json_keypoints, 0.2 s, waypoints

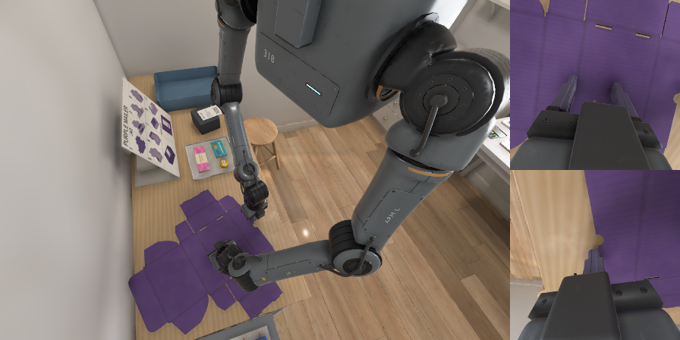R 138 -8 12, -1 0 -100, 100 0 -1, 0. L 327 27 20, 0 -48 -88, -100 0 0, 66. Base. Camera 423 295 930, -38 -44 -81, -80 60 6
{"right": {"points": [138.9, -7.9, 132.1, 128.2, -7.9, 12.1, 148.2, -7.9, 12.0]}, "left": {"points": [327.1, 83.6, 125.4, 284.5, 26.6, 19.7, 370.5, 26.4, 20.1]}, "base": [0.0, 0.0, 0.000]}

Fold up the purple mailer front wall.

{"right": {"points": [142.9, -8.3, 137.6, 132.7, -8.3, 17.6, 152.7, -8.4, 17.6]}, "left": {"points": [321.4, 83.2, 116.9, 278.7, 26.8, 10.8, 364.7, 26.7, 11.1]}}
